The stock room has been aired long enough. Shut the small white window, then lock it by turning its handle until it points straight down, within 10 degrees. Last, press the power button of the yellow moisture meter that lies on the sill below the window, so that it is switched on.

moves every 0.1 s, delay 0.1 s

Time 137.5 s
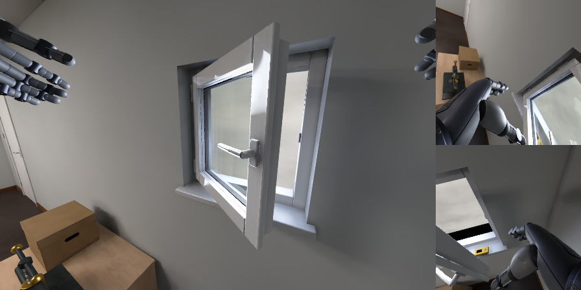C513 R569481303454573551582513557096t515488623i521606624m504606625r487607622l472604602e611508240 L437485314564545562575478438096t515512623i521394624m504394625r487393622l472396602e382517233

hold
L507501501502502501500
L519503502504504503500
L533506503506507505500
L545508504509510506500
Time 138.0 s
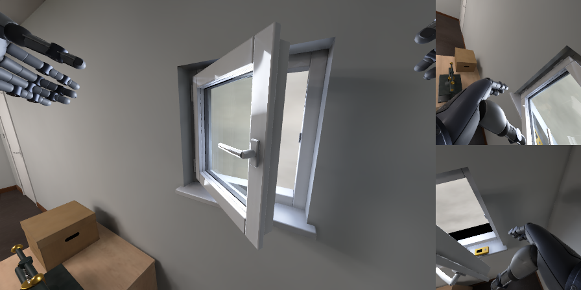C513 R569481303454573551582512557096t515488623i521606624m504606625r487607622l472604602e612508240 L442486315565544561573483434096t515512623i521394624m504394625r487393622l472396602e383517234

L551509504510511507500e507496511
L553509505510512508500e509494512
L552508504511512508500
L551509504511512507500
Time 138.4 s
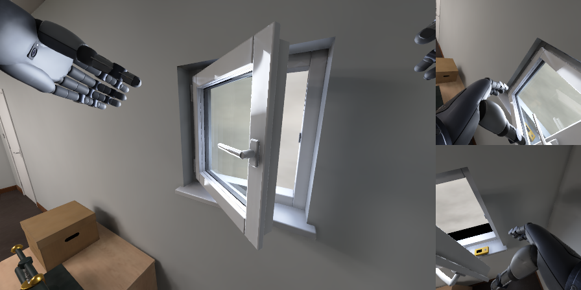C513 R569481303454573551582513556096t515488623i521606624m504606625r487607622l472604602e611509240 L464490316570544556562501422096t515512623i521394624m504394625r487393622l472396602e386515238

L551509504510512507500
L551510505510511507500e518493519
L551509505511511507500e520492518
L552509505511512507500e521493520
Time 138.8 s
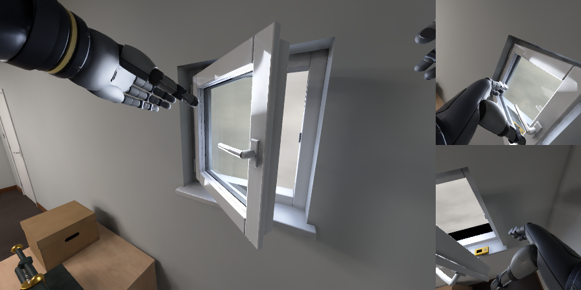C513 R569481303454573551582512556096t515488623i521606624m504606625r487607622l472604602e611508240 L486494318575543551547520414096t515512623i521394624m504394625r487393622l472396602e392513247

L552508504510512507500
L551509504510511508500
L546508505510510507500
L539506504508509505500e522498517
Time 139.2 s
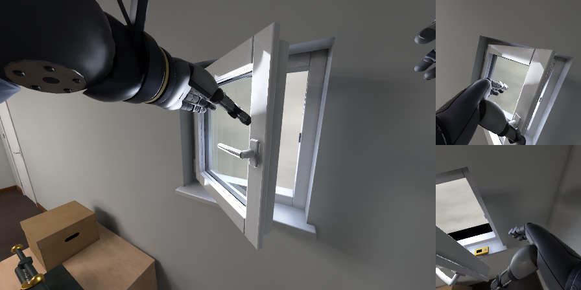C513 R569481303454573551582512556096t515488623i521606624m504606625r487607622l472604602e611509240 L508498320577545544528538412096t515512623i521394624m504394625r487393622l472396602e402510256

L530504505505506503500e520497512
L523501507e519496510
L518500508
L515500508
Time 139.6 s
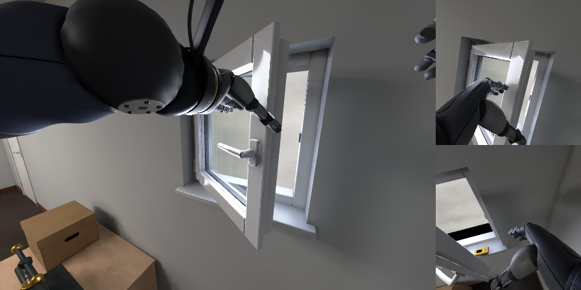C513 R569481303454573551582512556096t515488623i521606624m504606625r487607622l472604602e611509240 L521499323579546542520544413096t515512623i521394624m504394625r487393622l472396602e411509262

L515501509502501500500
L517502510503503501500
L523503515505504501500
L531504521508506501500e523507518
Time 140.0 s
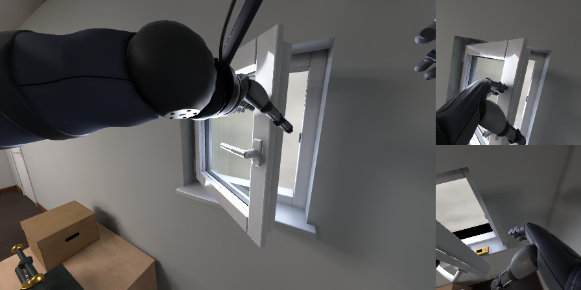C513 R569481303454573551582512556096t515488623i521606624m504606625r487607622l472604602e612509240 L528499327579545541518547414096t515512623i520394624m504394625r487393622l472396602e418509267

L536506526510507502500e527510520
L537506529510507502500e529513522
L536506530510507502500i501501500e530514521
L534505531510507501500e531510515
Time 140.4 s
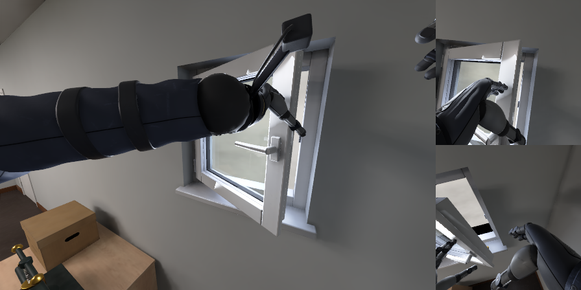C513 R569481303454573551582512556096t515488623i521606624m504606625r487607622l472604602e611509240 L542501338582541539508559420096t515512623i520394624m504394625r487393622l472396602e429513275

L528505529509507501500e530510512
L522504525507506501500i500499500
L515502519506504500500
L511501514504502500500
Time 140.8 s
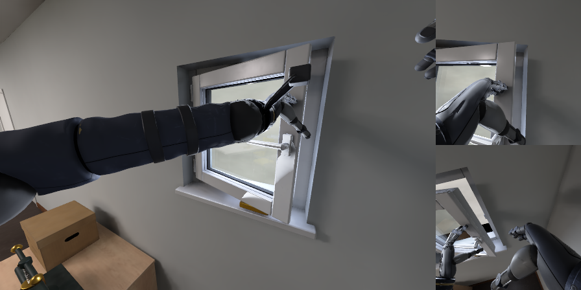C513 R569481303454573551582513556096t515488623i521606624m504606625r487607622l472604602e611508240 L554503350585539536499569427096t515512623i521394624m504394625r487393622l472396602e441517281

L506501509503501500500
hold
hold
hold
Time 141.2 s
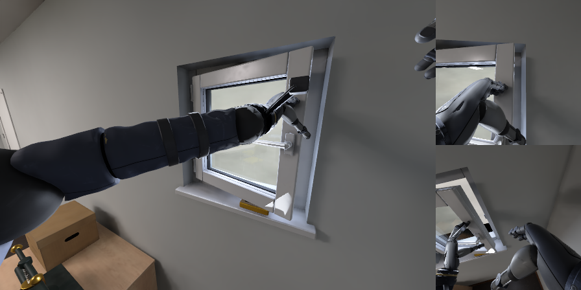C513 R569481303454573551582513556096t515488623i521606624m504606625r487607622l472604602e611508240 L556503353585538536498571430096t515512623i521394624m504394625r487393622l472396602e445521284

hold
hold
L499499500
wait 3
Rt507504501i500503499m500501500
Rt537527501i501509496m500509499r500504499
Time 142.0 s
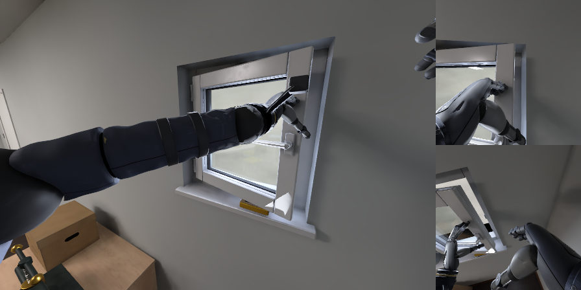C513 R569481303454573551582513557096t515488623i521606624m504606625r487607622l472604602e611508240 L556503353585537536498571430096t515512623i521394624m504394625r487393622l472396602e445521284

Rt558557487i503525486m500522495r499513495l497504497
Rt550581467i505530479m500538483r497528485l494509493
Rt509587453i504527478m500535479r496531480l490516486
Rt485561464i503516485r496521484l491516485
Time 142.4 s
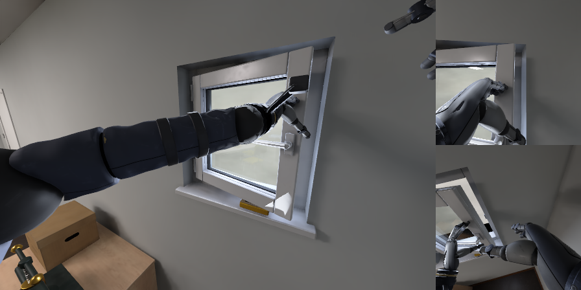C513 R569481303454573551582513557073t575541611i524627613m504630619r486622616l470607601e611508240 L556503353585537536498571430096t515512623i521394624m504394625r487393622l472396602e445521284

Rt480531482m501509491r498511489l494511489
Rt487510495l497505494
Rt492504499l498503496
R498500501500500497500t496503499i500501498l499503497 L495499495
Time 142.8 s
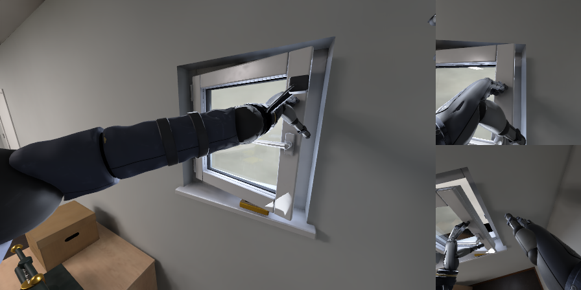C513 R569481303454573551582513556032t560601576i527643598m504653602r483644598l461621588e611508240 L556503353585537536498571430096t515512623i521394624m504394625r487393622l472396602e445521284

R496501502501500493500 L489497489
R493502504502500489500t499501499 L478495481499499501500
R489504507503500485500t497501500i500500499 L468494474e465484485
R487506508504500482500t497501500i500500499l500499501 L461494470499498502500
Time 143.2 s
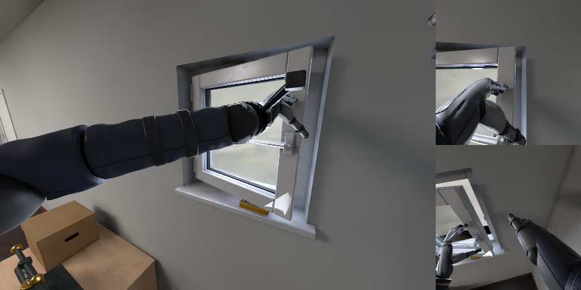C513 R568482304460576552582504557029t556603575i526641600m505653602r483645597l460624584e609507239 L551502348585538537498571430096t515512623i521394624m504394625r487393622l472396602e438519282

R486508510505500481500t501500500 L457495470499498504500
R487510512504500482500i500501499 L456496472498497505500
R487513514504499482500t501500500i500504495 L457497474498497505500e461480463
R487515517505498483500t501500500 L457498476498496506500e464480458
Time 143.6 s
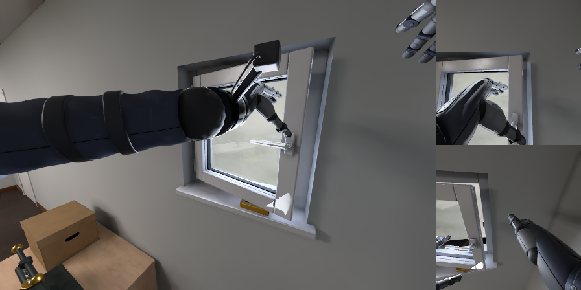C513 R564485309482580557580479556027t556604575i526639602m505653602r483645597l460623585e608505239 L534500336582542539498570428096t515512623i521394624m504394625r487393622l472396602e421512272

R487518519505498483500 L455499477498496507500e466482455
R485521521505498483500t501500500i501503496 L454500478497496507500e469486453
R483523522505497482500t499500500e497496512 L453500479497495507500e471489452
R482526525505496482500e499497523 L452500480497495508500e474493452
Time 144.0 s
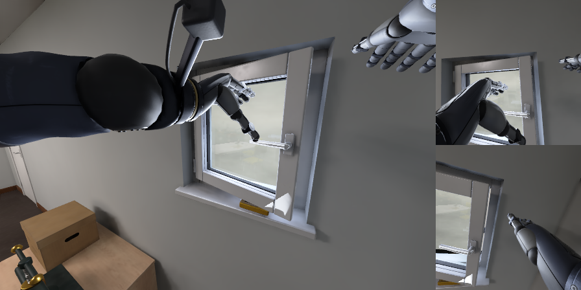C513 R559493318501578562570455556028t557603574i526640601m505653602r483645597l460623585e605503241 L515500326575550542497567426096t515512623i521394624m504394625r487393622l472396602e406505253

R482529529505496483500t497501500e499497528 L452501482497494508500e475498456
R482533532505495484500t498501500e497498534 L453502485497494508500e475505462
R481535534505495484500t498501500i500503496e494497532 L453504488497494509500e475511470
R481536535504494484500t501500500e491498536 L452504490496493510500e475516478
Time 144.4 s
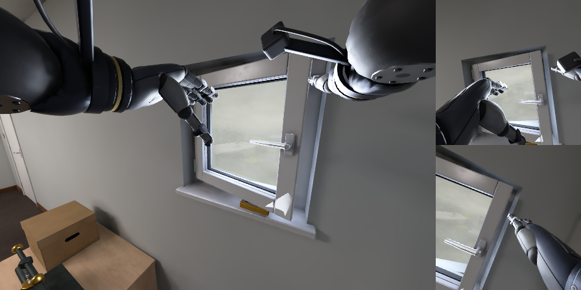C513 R552505330517571568552434555027t555604575i527640601m505653602r483645597l460623585e605502253 L494501318566559546496564423096t515512623i521394624m504394625r487393622l472396602e395505235

R481537535504494484500e490500541 L451505491496493511500e475521487
R481537536504494484500e490503546 L454506493496493510500e479519491
R482536537504494484500t501500500e486504545 L460506498496494509500e486514491
R483536537503494484500e486509547 L470505501497495508500
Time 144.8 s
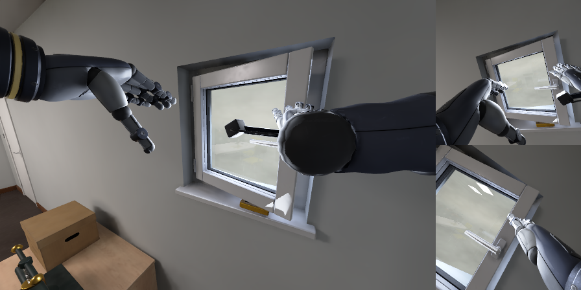C513 R544520345527561575529421554028t556604575i526641601m505653602r483645597l460623585e600501270 L473504314552570549496559419096t515512623i521394624m504394625r487393622l472396602e385513228

R484535536503494484500t499500500e486515549 L479504501498496507500
R486532535503495484500t497501500e487517545 L488502501499497504500
R487529532502495484500e488518539
R489524527502496485500t499501500e491518532
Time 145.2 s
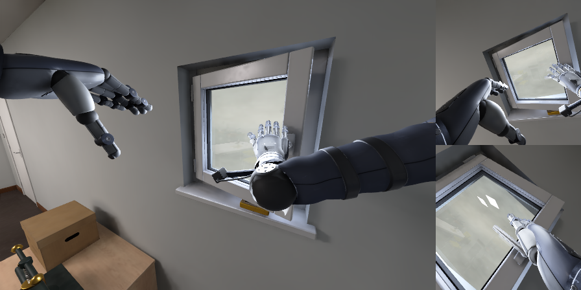C513 R537535360534550579505415552028t556604574i526641601m505653602r483645597l460623585e594506289 L462506314542576549495556417096t515512623i521394624m504394625r487393622l472396602e382515225

R491518520502497488500t501500500e495517525
R498510516501498492500e502518517
R506503513t499500500e510516508
R512500512500500500500t499500500
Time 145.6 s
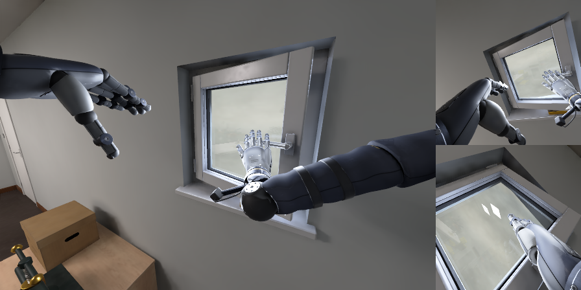C513 R533542369539542582488414550028t555604574i526641601m505653602r483645597l460623585e591514300 L462506314542576549495556417096t515512623i521394624m504394625r487393622l472396602e382515224

R512500511t501500500
R512500512502501501500
R513501516504502502500i499502497
R517501523507503504500
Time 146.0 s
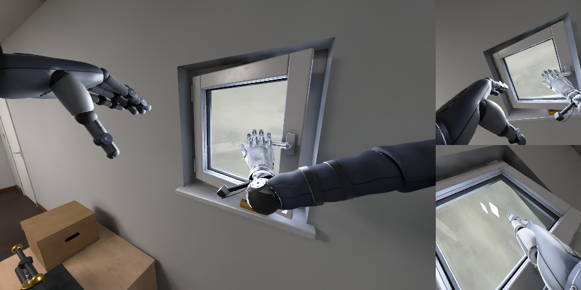C513 R537542376540541582487414549028t556604574i527642599m505653602r483645597l460623585e595518301 L462506314542576549495556417096t515512623i521394624m504394625r487393622l472396602e382515225

R521502530510504506500i499502496
R521502532511504507500i499502496
R519503531510503507500i499501497
R515502526508503506500i499501497
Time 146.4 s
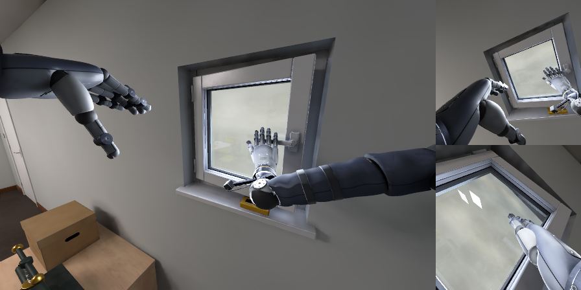C513 R545542386541532585495407537029t556604574i527643597m505653602r483645597l460623585e596522305 L462506314542576549496556417096t515512623i521394624m504394625r487393622l472396602e382515225

R511501519505502504500i500501496
R506500513505501504500i500501496
R504499509506501505500i500501497
R503498508505501504500i500500501
